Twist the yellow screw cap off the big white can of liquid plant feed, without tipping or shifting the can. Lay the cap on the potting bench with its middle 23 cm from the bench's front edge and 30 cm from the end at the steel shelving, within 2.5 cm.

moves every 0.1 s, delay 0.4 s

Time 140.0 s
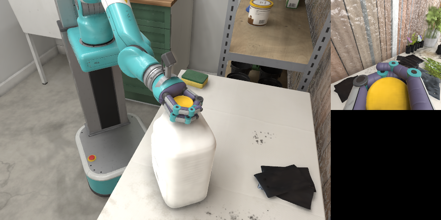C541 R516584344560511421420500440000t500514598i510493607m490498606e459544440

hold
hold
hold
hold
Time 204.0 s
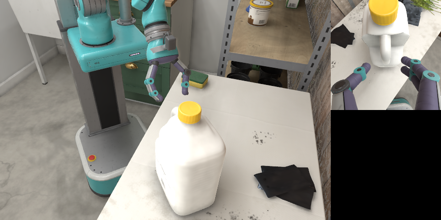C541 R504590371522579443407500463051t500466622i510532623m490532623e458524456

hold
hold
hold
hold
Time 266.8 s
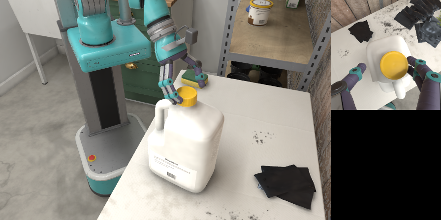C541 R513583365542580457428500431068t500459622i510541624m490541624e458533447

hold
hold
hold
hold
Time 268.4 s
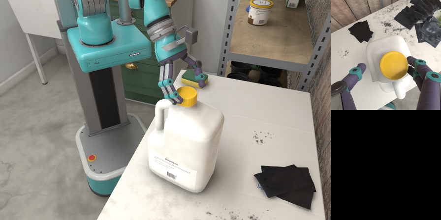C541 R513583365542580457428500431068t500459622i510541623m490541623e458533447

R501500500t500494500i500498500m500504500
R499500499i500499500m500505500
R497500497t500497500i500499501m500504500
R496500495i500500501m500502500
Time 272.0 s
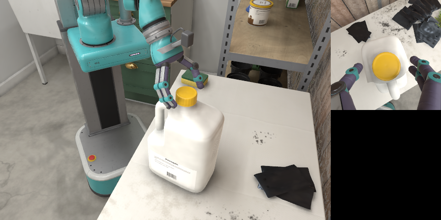C541 R511583362542580457428500431080t500453622i510547623m490547623e458535445

hold
hold
hold
hold
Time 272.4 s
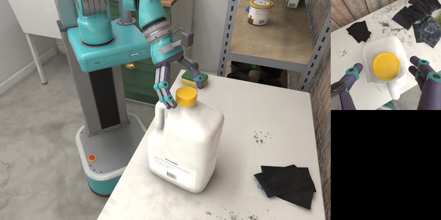C541 R511583362542580457428500431080t500453622i510547623m490547623e458535445

hold
hold
hold
hold
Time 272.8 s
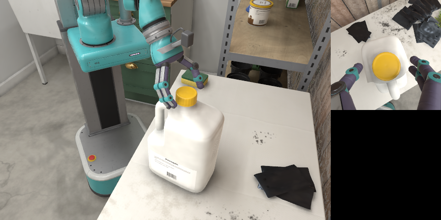C541 R511583362542580457428500431080t500453622i510547623m490547623e458535445

hold
hold
hold
hold
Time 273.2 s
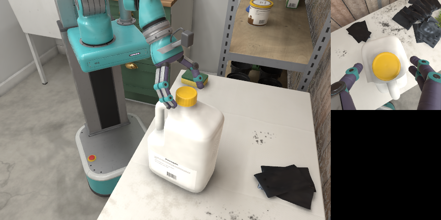C541 R511583362542580457428500431080t500453622i510547623m490547623e458535445

hold
hold
hold
hold
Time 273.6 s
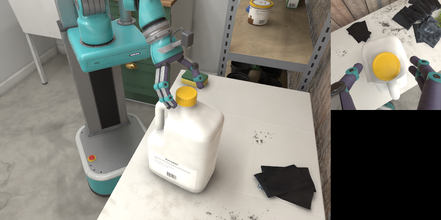C541 R511583362542580457428500431080t500453622i510547623m490547623e458535445

hold
hold
hold
hold
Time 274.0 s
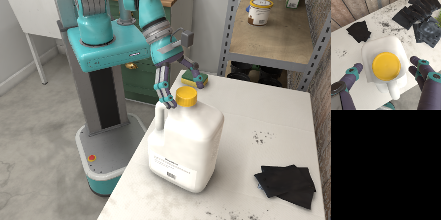C541 R511583362542580457428500431080t500453622i510547623m490547623e458535445

hold
hold
hold
hold
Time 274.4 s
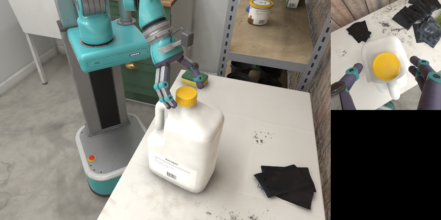C541 R511583362542580457428500431080t500453622i510547623m490547623e458535445

hold
hold
hold
hold
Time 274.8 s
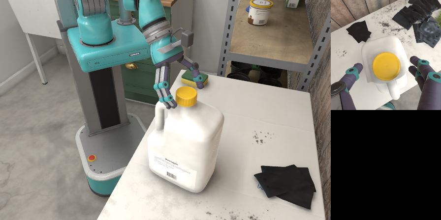C541 R511583362542580457428500431080t500453622i510547623m490547623e458535445

hold
hold
hold
hold
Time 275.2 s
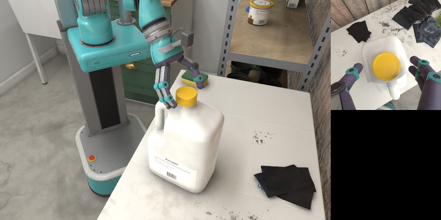C541 R511583362542580457428500431080t500453622i510547623m490547623e458535445

hold
hold
hold
hold
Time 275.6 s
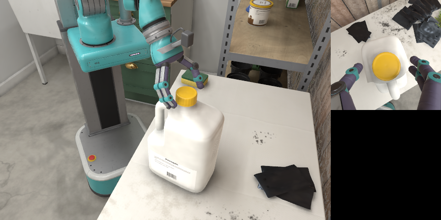C541 R511583362542580457428500431080t500453622i510547623m490547623e458535445

hold
hold
hold
hold
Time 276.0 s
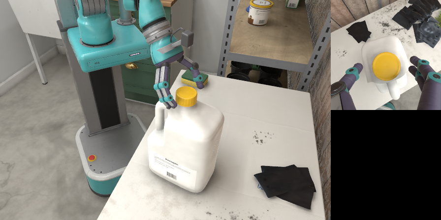C541 R511583362542580457428500431080t500453622i510547623m490547623e458535445

hold
hold
hold
hold
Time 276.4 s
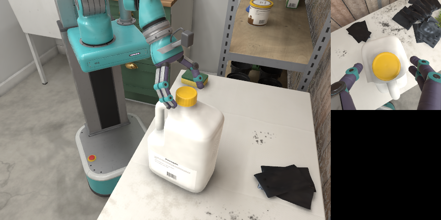C541 R511583362542580457428500431080t500453622i510547623m490547623e458535445

hold
hold
hold
hold
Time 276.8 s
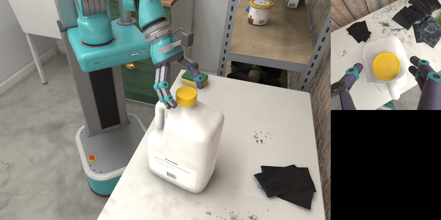C541 R511583362542580457428500431080t500453622i510547623m490547623e458535445

hold
hold
hold
hold
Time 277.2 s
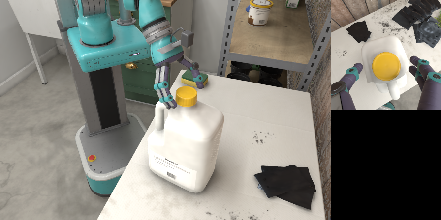C541 R511583362542580457428500431080t500453622i510547623m490547623e458535445

hold
hold
hold
hold
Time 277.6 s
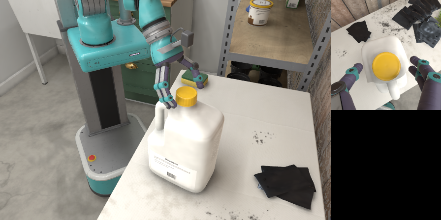C541 R511583362542580457428500431080t500453622i510547623m490547623e458535445

hold
hold
hold
hold
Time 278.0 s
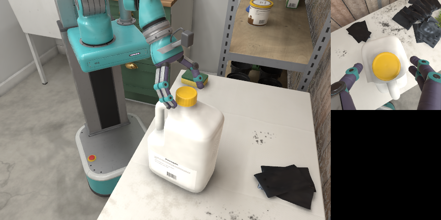C541 R511583362542580457428500431080t500453622i510547623m490547623e458535445

hold
hold
hold
hold
